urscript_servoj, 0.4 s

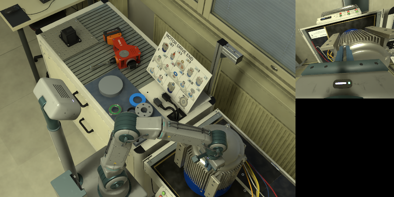R joints 15 7 -27 101 3 74 145, 387 -268 355, 0 0 -100, 13 99 0, 9. Torso joints 597. Base. Camera -273 -620 1798, 38 45 -81, 78 -63 2
servoj([0.2535, 0.1135, -0.4703, 1.7561, 0.0488, 1.2832, 2.5361])
rq_move(235)
set_torso([0.597])
set_base([0.000, 0.000, 0.0000])

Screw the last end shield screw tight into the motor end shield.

servoj([0.2624, 0.1127, -0.4554, 1.7564, 0.0389, 1.2828, 2.3603])
rq_move(212)
set_base([0.000, 0.000, 0.0001])
